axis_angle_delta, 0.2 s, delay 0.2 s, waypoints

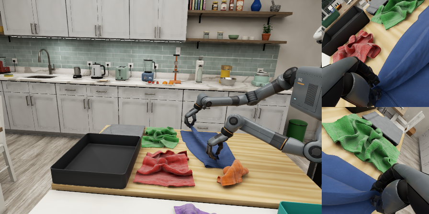R 683 -316 843, -17 0 -99, 99 0 -17, 0, tips 16 45 121, 25 59 124, 6 59 124, -13 54 121. L 578 98 841, -14 1 -99, -99 1 14, 2, tips 18 -43 121, 25 -61 124, 6 -61 124, -13 -56 121. Base. Camera 812 1096 1388, 7 -96 -28, -100 -8 3

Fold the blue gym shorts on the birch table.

right position: 1.4 0.0 -2.6; rotation: -0.56 0.83 0.00 0.5; thumb: 0.5 2.3 -1.1; index: -0.1 -1.7 -0.7; middle: 0.0 -0.9 -0.4; ring: 0.0 0.1 0.0
left position: 0.9 0.2 -1.6; rotation: 0.17 0.98 0.04 1.1; gripper: 0.0; thumb: 0.3 -2.3 -1.1; index: -0.1 1.6 -0.7; middle: 0.0 0.8 -0.3; ring: 0.0 0.0 0.0
base: 0.0 0.0 0.0
